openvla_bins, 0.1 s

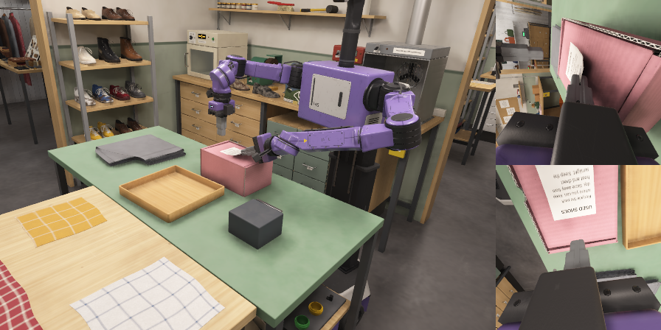R -102 -128 1335, -5 91 40, -69 26 -68, 0. L -7 -48 1269, -68 10 73, 26 96 11, 0. Base. Camera 607, 5 -91 -41

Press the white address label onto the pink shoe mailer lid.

137 140 124 128 128 128 0 128 128 128 128 128 128 0 128 128 128
